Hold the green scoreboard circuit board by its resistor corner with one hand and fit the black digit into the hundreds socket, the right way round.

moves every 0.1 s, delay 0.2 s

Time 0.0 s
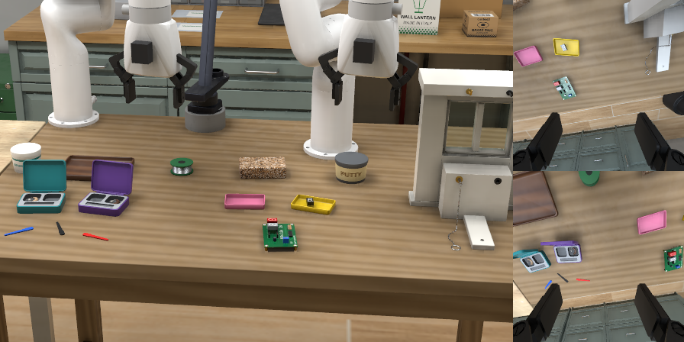C523 R452630632500600500596500471089e400551724 L547622608500600500596500471089e525545711

hold
L500500501500503500500
L499500502500508500500
L497500504500517500500
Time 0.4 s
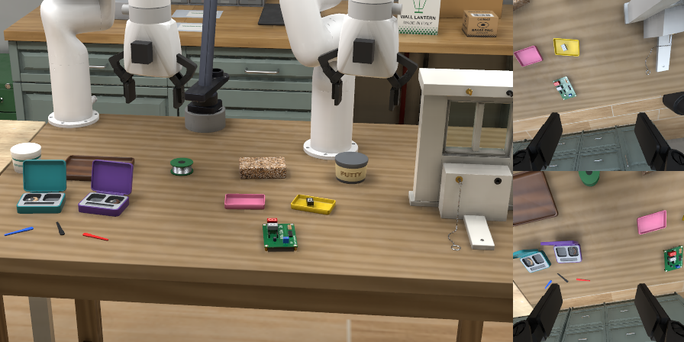C523 R452630632500600500596500471089e400551725 L547622608500600500596500471089e525545711

L495501505500527500500
L493503508500538500500
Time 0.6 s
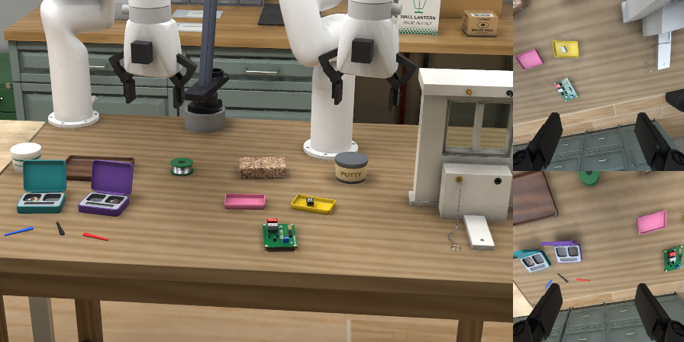C523 R452630632500600500596500471089e400551725 L547622608500600500593500464089e525545711

L492507510500547500500
L490511511500553500500
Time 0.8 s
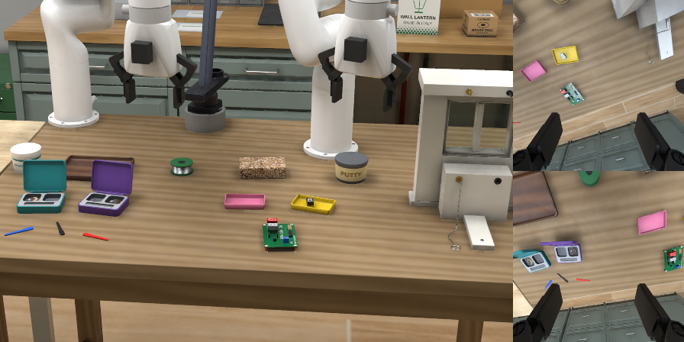C523 R452630632500600500596500471089e400551724 L546622609500600500584500446089e525545712

L491515512500555500500
L491518512500556500500
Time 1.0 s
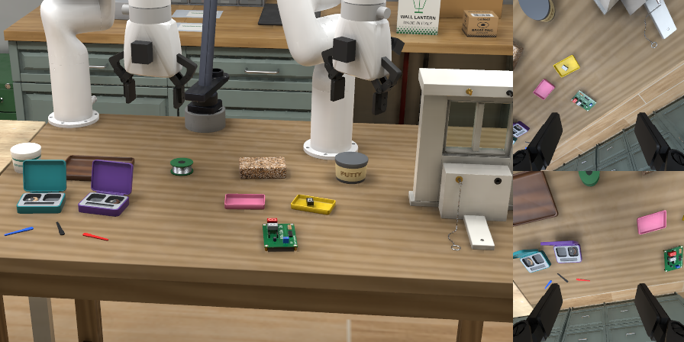C523 R452630632500600500596500471089e400551724 L544623611500600500562500421089e526545715

L490518512500556500500
L490519512500556500500e503501509
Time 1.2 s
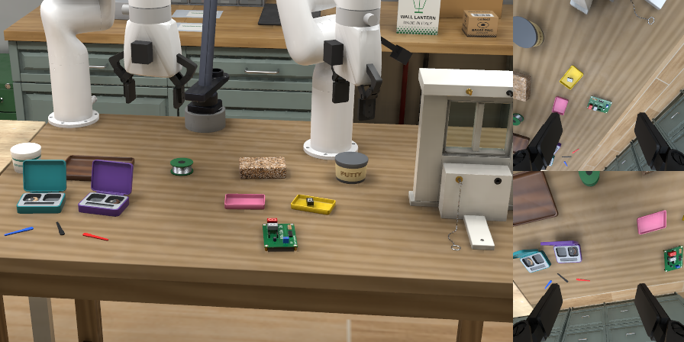C523 R452630632500600500596500471089e400551724 L542627613500600500528500404089e527545717

L490520512500556500500
L491520512500556500500
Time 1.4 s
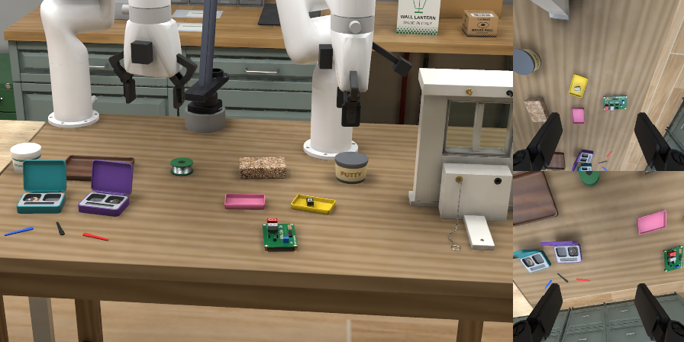C523 R452630632500600500596500471089e400551724 L540630616500600500490500400089e528545719

L490520513500556500500
L490519512500556500500
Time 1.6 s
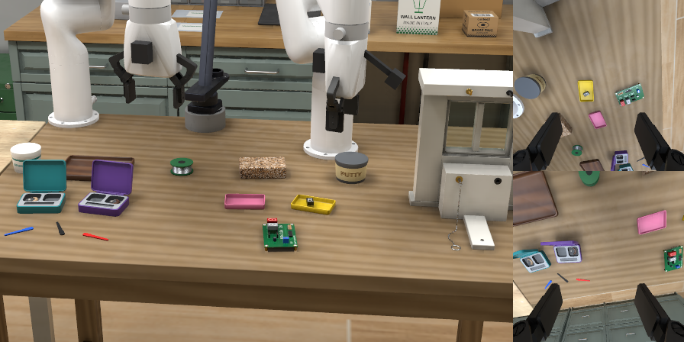C523 R452630632500600500596500471089e400551724 L539633617500600500463500407089e528545720

L490520512500556500500
L491520512500556500500
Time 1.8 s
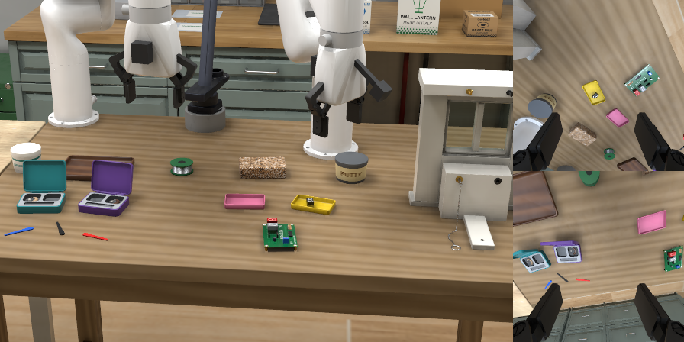C523 R452630632500600500596500471089e400551725 L536638620500600500424500435089e530545722

L490520512500556500500
L490519512500557501500
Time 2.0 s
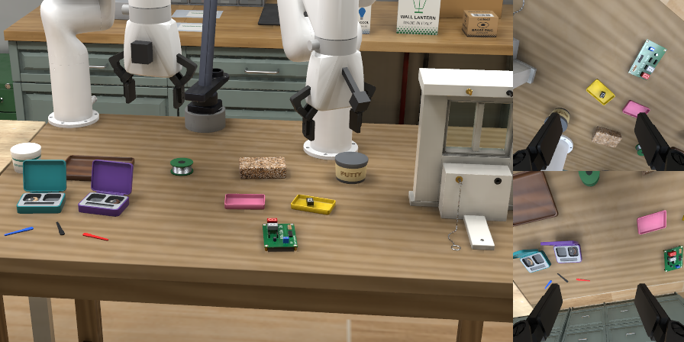C523 R452630632500600500596500471089e400551725 L535641622500600500409500459089e532545723

L490520512500556501460
L491520512500556500460e506500501
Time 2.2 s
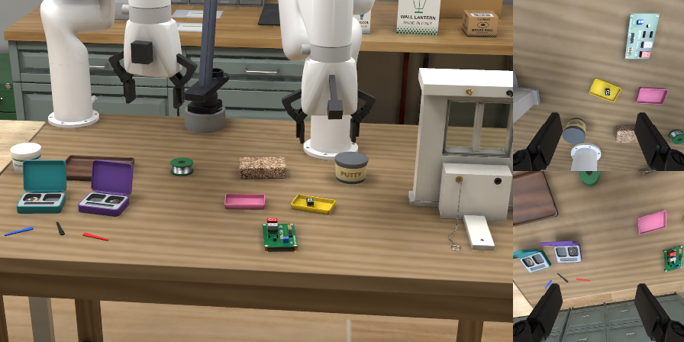C523 R452630632500600500596500471089e400551725 L533645624501600500400501496089e534545723

L490520512500556500460
L490519512500555500500
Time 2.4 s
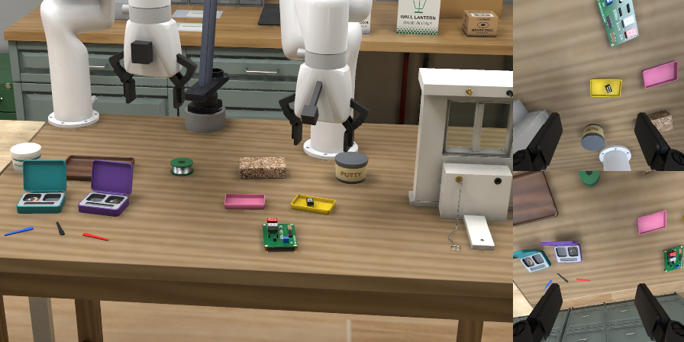C523 R452630632500600500596500471089e400551725 L531649626500600500406500534089e536544724

L492519511500551500460
L493519509499544500460
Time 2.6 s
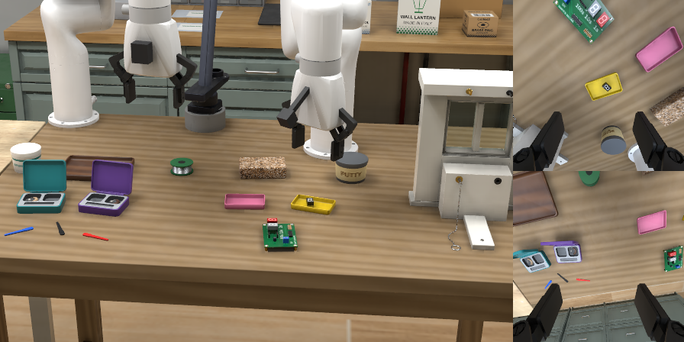C523 R452630632500600500596500471089e400551725 L529653629500600500425500566085e537544723

L494520508500537500460
L495520506500526500465
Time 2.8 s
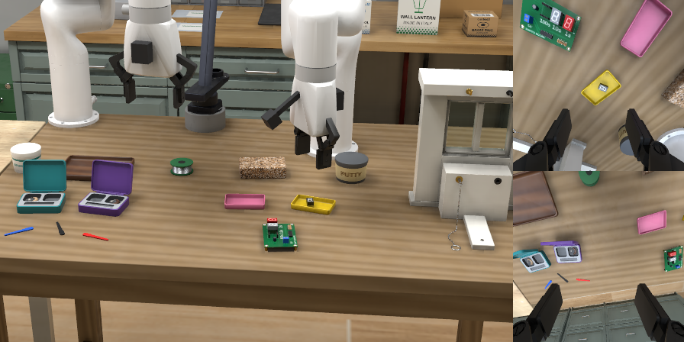C523 R452630632500600500596500471089e400551725 L527656631500600500453500588070e539544723

L497519503500514501500
L499517501
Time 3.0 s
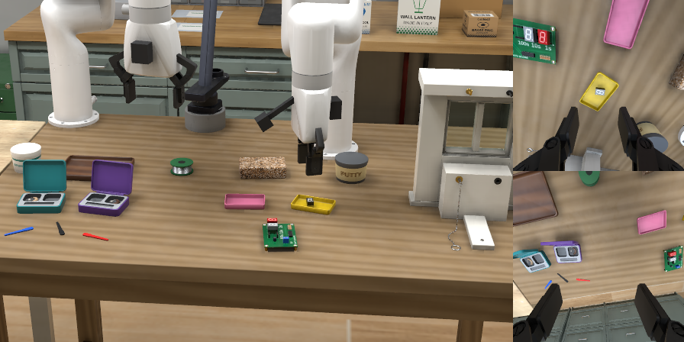C523 R452630632500600500596500471089e400551725 L525661633501600500483500599047e540544721

L500514500500501500500
L500510499
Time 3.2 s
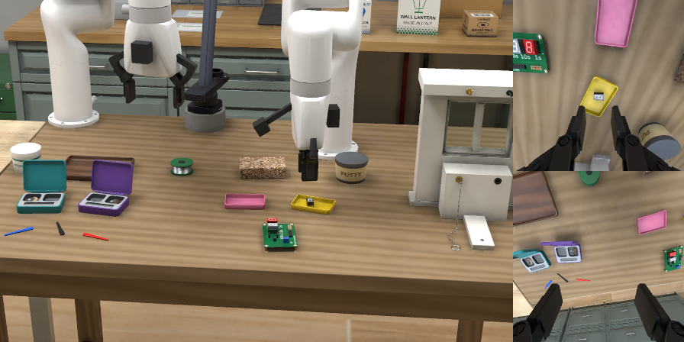C523 R452630632500600500596500471089e400551725 L525665633500600500491500600029e540543718

L500507500
L500504500
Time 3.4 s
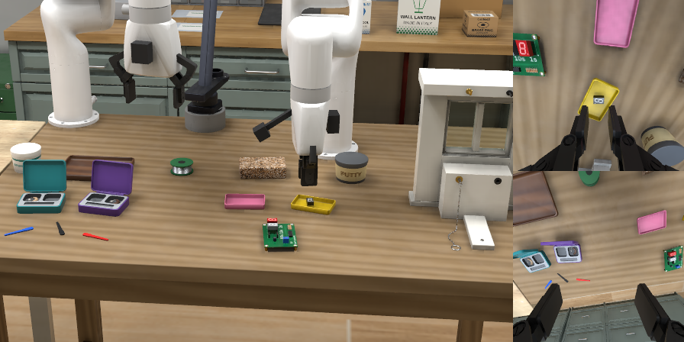C523 R452630632500600500596500471089e400551725 L525667633500600500491500600026e540543715

hold
hold
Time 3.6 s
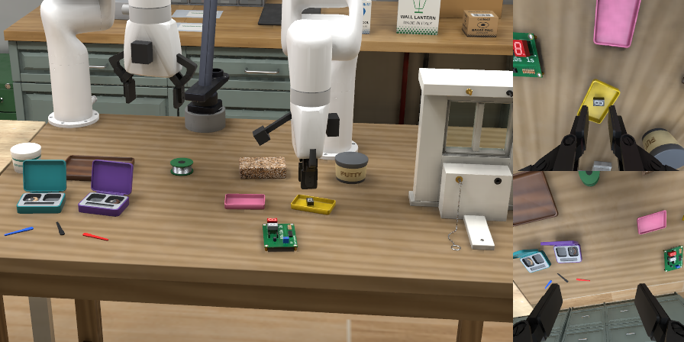C523 R452630632500600500596500471089e400551725 L525669633500600500491500600026e540543714

hold
L501502500
L501505500500501500500
L502511501
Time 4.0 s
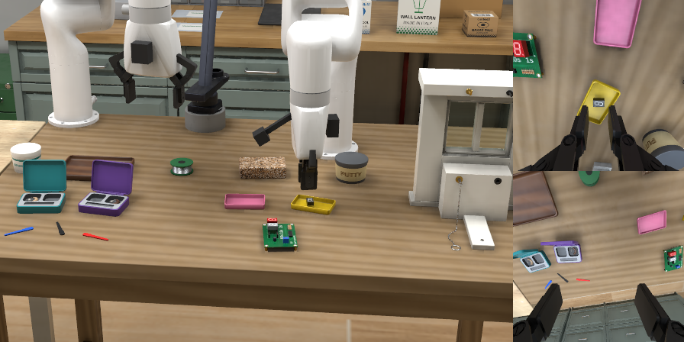C523 R452630632500600500596500471089e400551725 L525669633500600500491500600026e540543713

L501514501
L501516501
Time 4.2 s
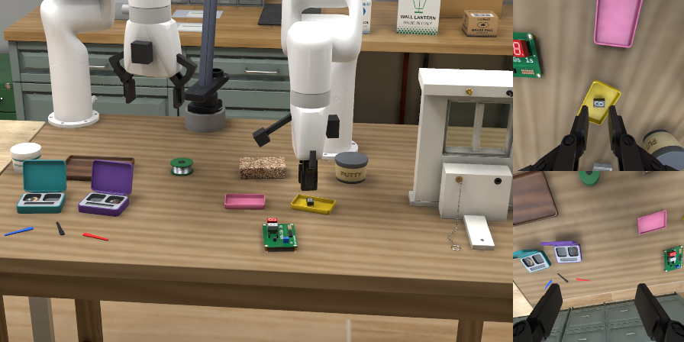C523 R452630632500600500596500471089e400551724 L525669633500600500491500600026e540543712

L500515500499501501500
L500512500
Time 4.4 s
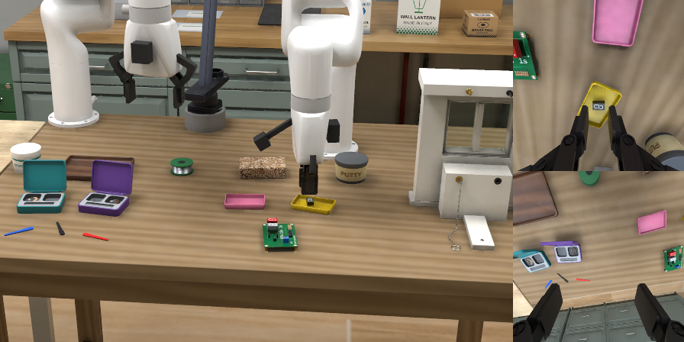C523 R452630632500600500596500471089e400551725 L525673633500600501492499600026e540543709

L500508500
hold
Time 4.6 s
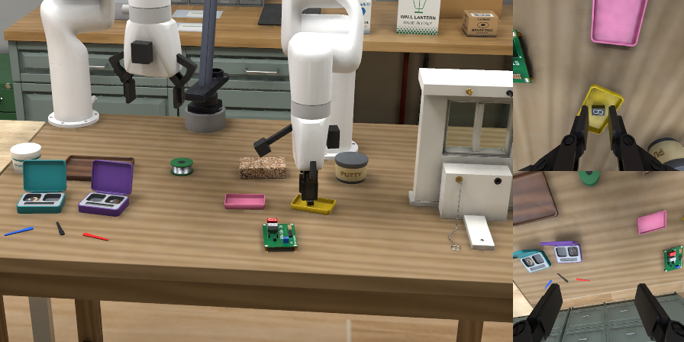C523 R452630632500600500596500471089e400551725 L525676633500600500492500600026e540543706

L500502500
hold
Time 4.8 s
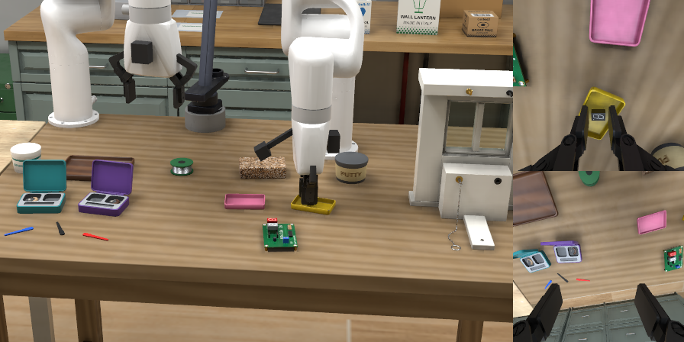C523 R452630632500600500596500471089e400551725 L525677633499600500493500600026e540543704

hold
hold
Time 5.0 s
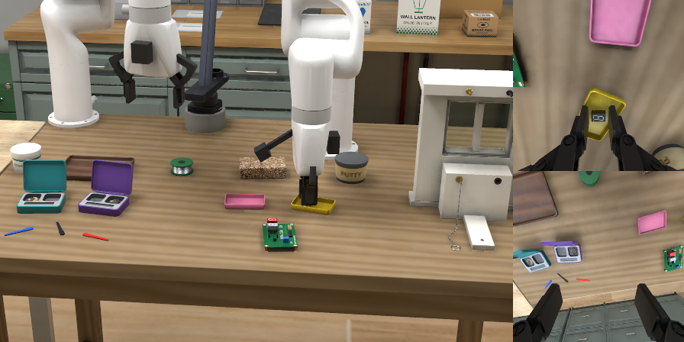C523 R452630632500600500596500471089e400551725 L525678633499600500493500600026e540543704

L500500500500500500474
hold
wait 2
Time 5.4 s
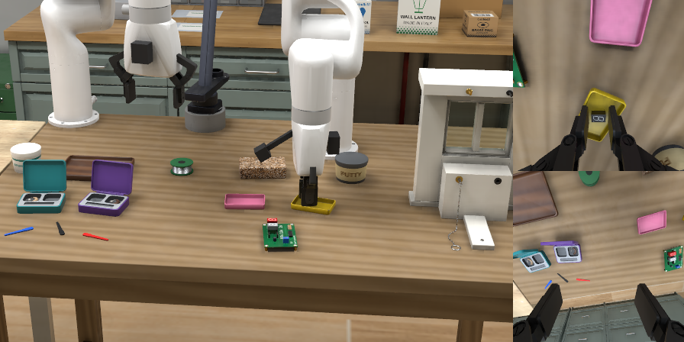C523 R452630632500600500596500471089e400551724 L525678633499600500493500600026e540543704

hold
hold
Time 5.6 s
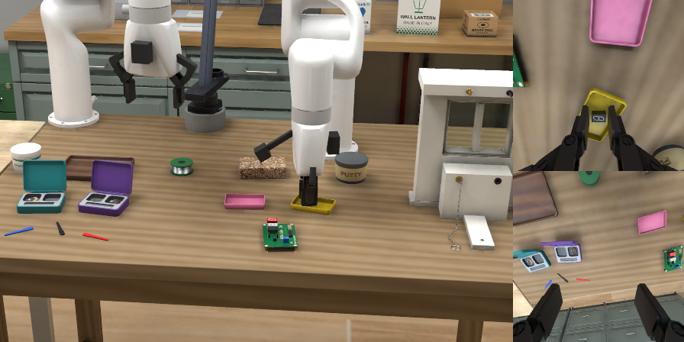C523 R452630632500600500596500471089e400551724 L525678633499600500493500600024e540543704

hold
hold
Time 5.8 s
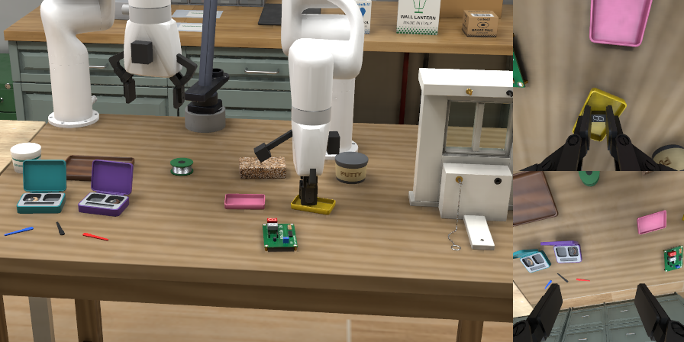C523 R452630632500600500596500471089e400551724 L525678633499600500493500600018e540543704

hold
hold
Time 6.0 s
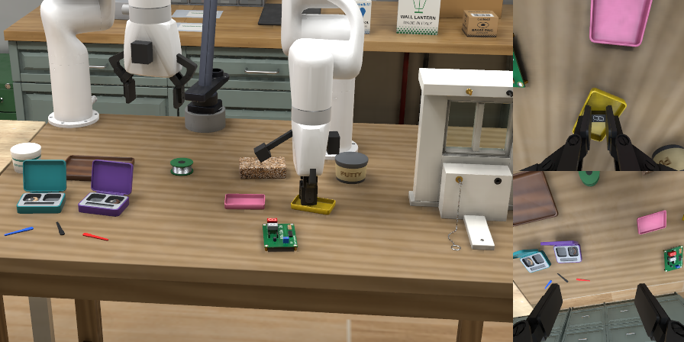C523 R452630632500600500596500471089e400551724 L525678633499600500493500600018e540543704

R504502499498505500500 L500496500
R510505497496511500500 L499491500500499500500
R519511495492521500500 L497483495500494500500
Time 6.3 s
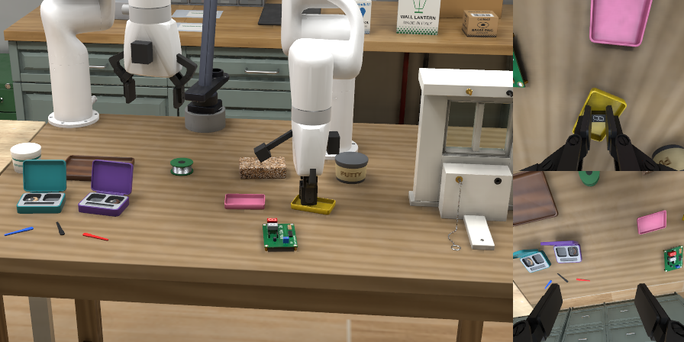C523 R452630632500600500596500471089e400551725 L525678633499600500493500600018e540543704

R526515492489530500500 L495479490500488500500
R534520490485539498500 L491475480500478500500
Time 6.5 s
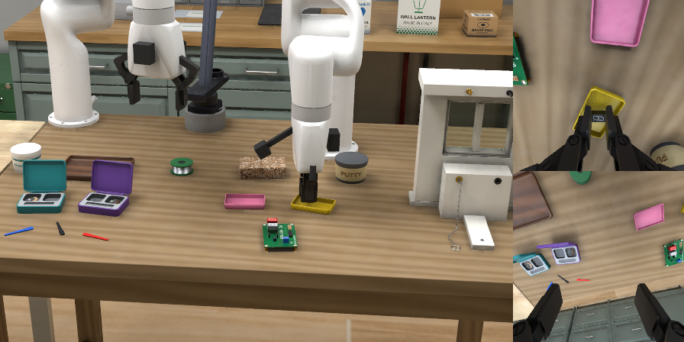C523 R454631631500600497593499462089e401551725 L525676633499600500492500600018e540543705

R540522489482545495500 L486477473501468500500
R542524488480548492500 L481481464501458500500
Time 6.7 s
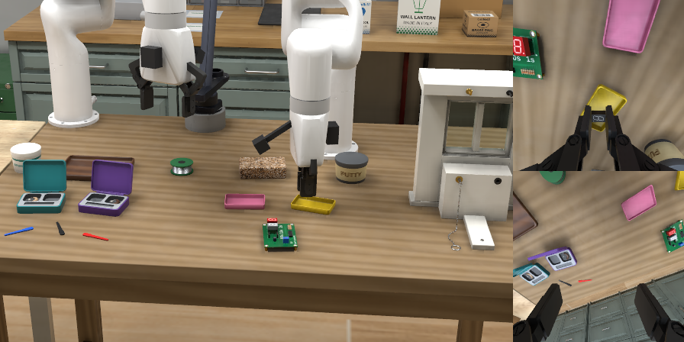C523 R460634630499599489582495442089e403552725 L524671631499600499482501598018e540543708

R544524488479548489500 L479487460501452500500
R544525487478548486500 L478492457500449500500
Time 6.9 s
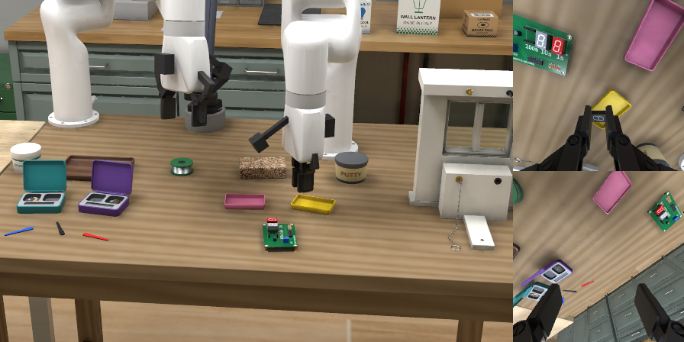C523 R467639628498597478559483421089e406553725 L521667625499600500459500591018e540543708

R546525487477547483460e541520503 L477497456500448500500
R545524488477545480460 L479501459500451500500
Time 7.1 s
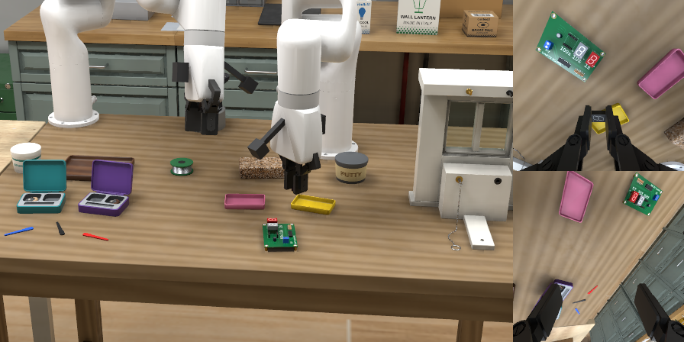C523 R476643625496594466529469410089e411555724 L517664617500600500431500572018e539543702

R545524488476544478460 L480503462500455500500
R545523487476542475460 L484505469499463500500
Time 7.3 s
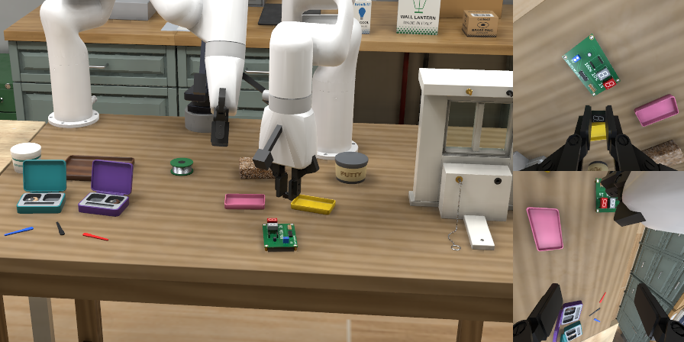C523 R485648623494589455496454411086e419559724 L514664608500600500410500544018e539544694

R546524487475540472460 L489508477499472500500
R544523487475537470460 L493510488499484500500
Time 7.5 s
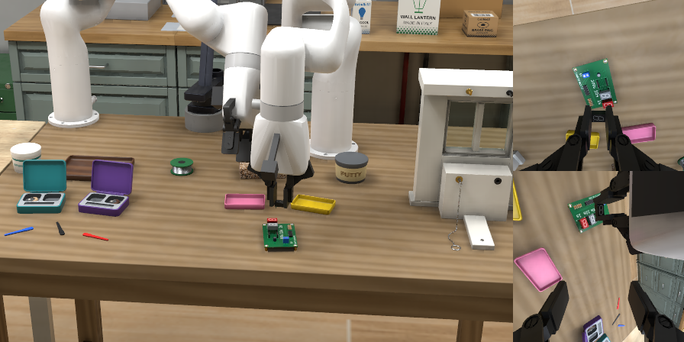C523 R491652622493584447471447420076e428564726 L511664602500600500403500523018e539546686

R543523489475534469464 L497510494499493500500
R540523490478529471500 L499509499
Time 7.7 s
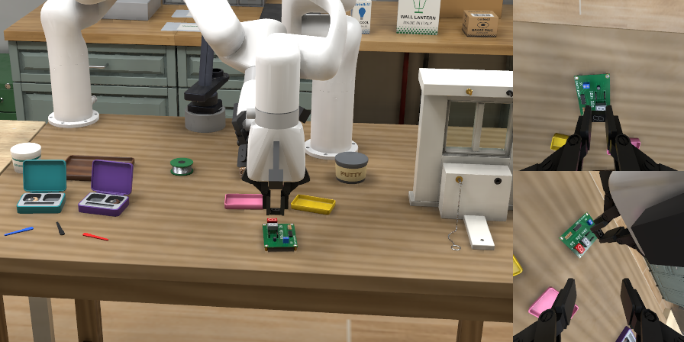C523 R501658619491575434435446447053e437572728 L508666597500600500400500499018e538548681

R533522492481523475500 L501506500
R523521494486516481500 L500502500500500500500
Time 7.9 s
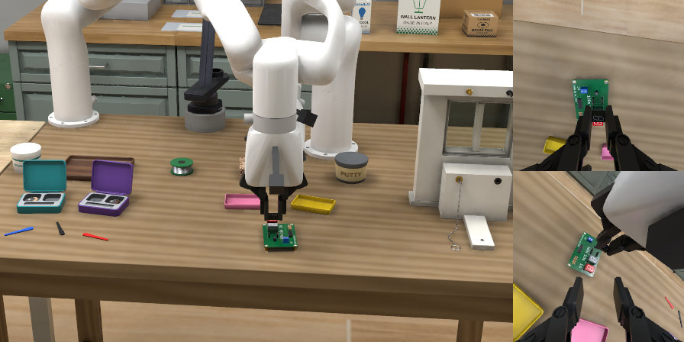C523 R510662617490566426415456472035e445582731 L508668596500600500400500496018e538549679

R515520497490509488500
R507515497
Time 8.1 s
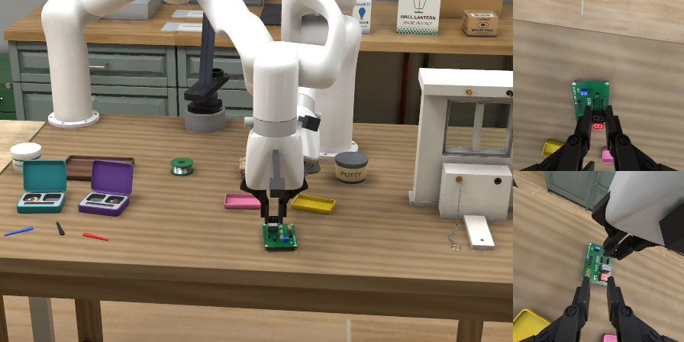C523 R515667616489560421406469489022e451593732 L508669596500600499400500496018e538549678

R503512499 L500500500
R501505499
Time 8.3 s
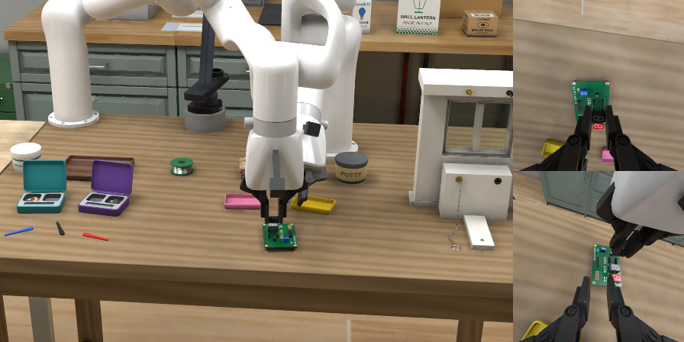C523 R518670615489556418403475496022e453600733 L508669596500600500400500496018e538549678

hold
hold
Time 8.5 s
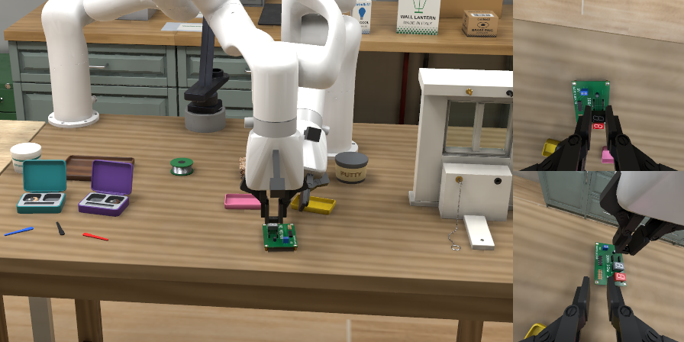C523 R518672615489556418403475496022e454602732 L508669596500600500400500496018e538549678

hold
hold
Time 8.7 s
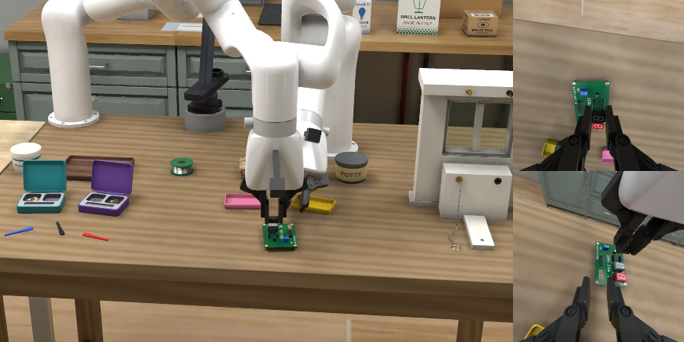C523 R518672615489556418403475496022e454603732 L508669596500600500400500496018e538549678

R500501498500500499500 L500501501
R499503496 L500503501500499500500
R498506491 L501505502
R498508489 L501506502500499500500
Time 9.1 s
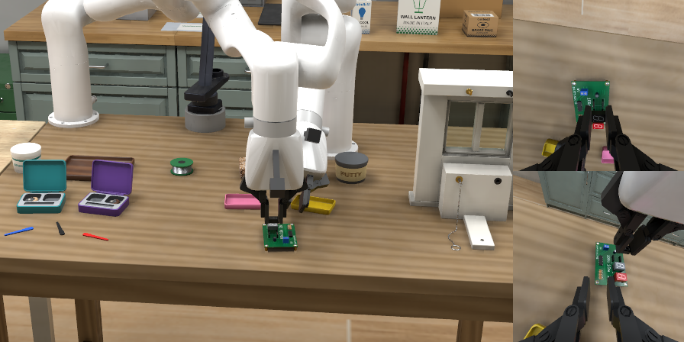C523 R518672615490556418403476496022e454603732 L508670596500600500400500496018e538549678

R498509487 L501506502499499500500
R497509487 L500506502499498500500
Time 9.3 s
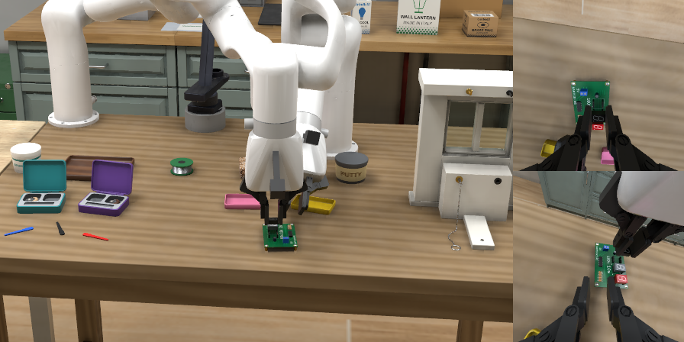C523 R518673614489556418403476496022e453604731 L508670596500600500400500495018e538549677

R499507490 L500505502
R499504492 L500504501
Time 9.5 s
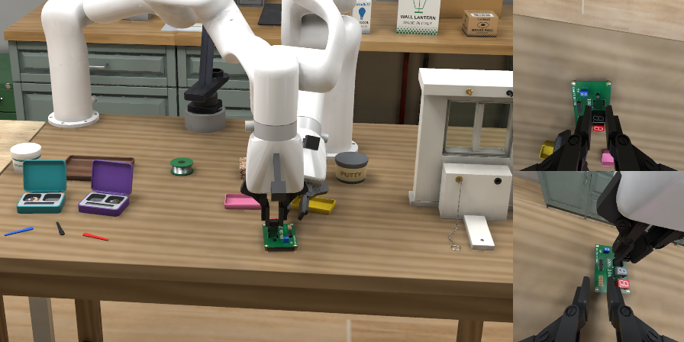C523 R518675611489556418403476496022e453606729 L508672597500600499400500495018e538550677

R500502497
hold
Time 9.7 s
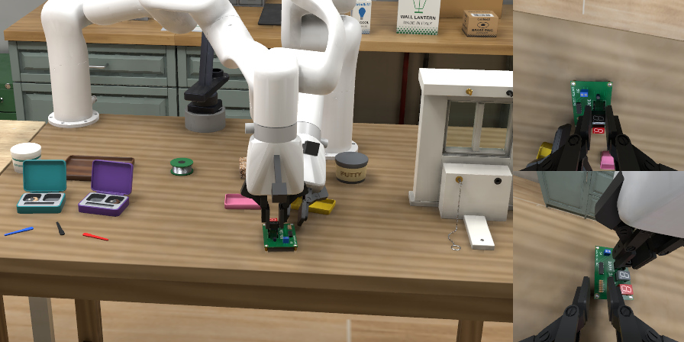C523 R517677609489556418403476496022e452608726 L508673597500600499400500493018e537550677

hold
hold
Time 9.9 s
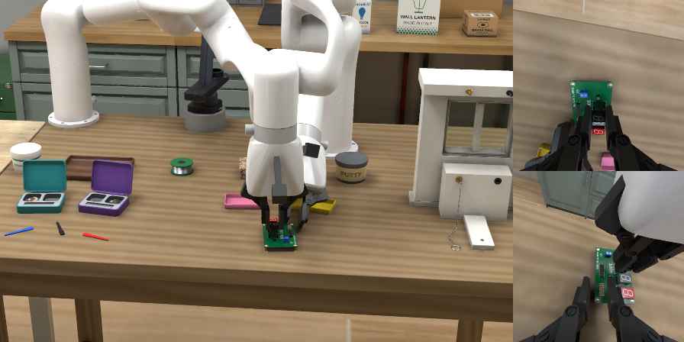C523 R518677608490556418403476496022e452609725 L508673597500600499400500493018e537550677

hold
R500500499500501500478
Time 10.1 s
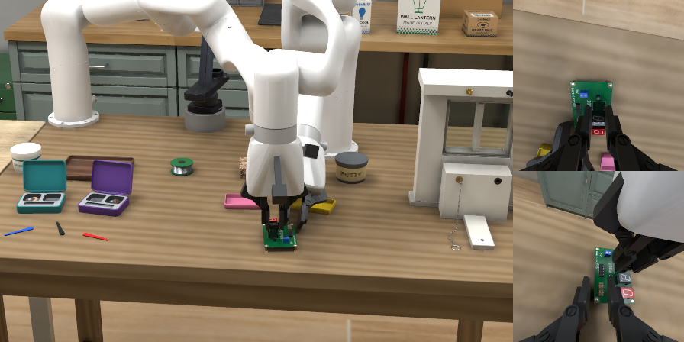C523 R517677608490556418403476496022e452609726 L508673597500600499400500493018e537550677

hold
R500500500500500500500
hold
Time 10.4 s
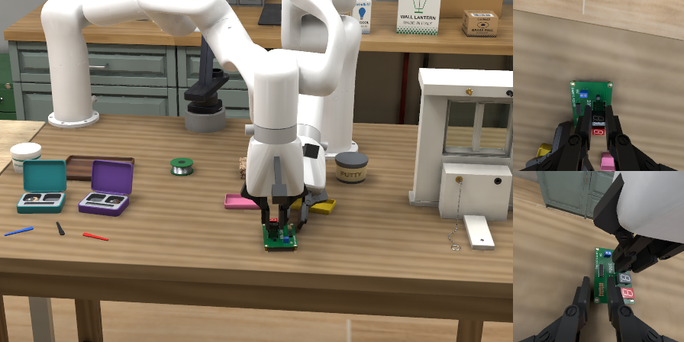C523 R517677608489556418403476496022e452609725 L508673597500600499400500493018e537550677

hold
hold
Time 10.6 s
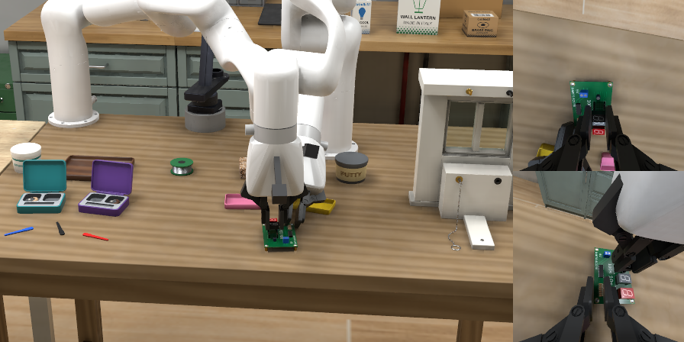C523 R517677608489556418403476496012e452609725 L508673597500600499400500493018e537550677

hold
hold
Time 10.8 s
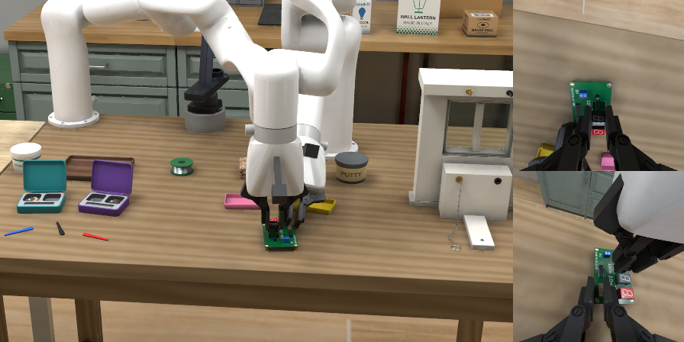C523 R517677608489556418403476496011e452609726 L508673597500600499400500493018e537550677

R499503500
R498507501
R497509501
R497509501501501501500
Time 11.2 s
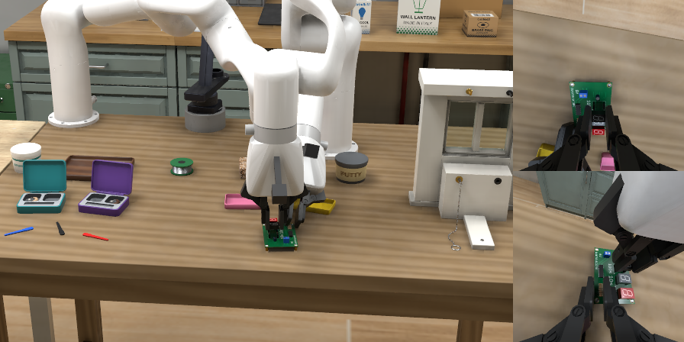C523 R517677608489556418403476496011e452609726 L508673597500600499400500493018e537550677

hold
hold
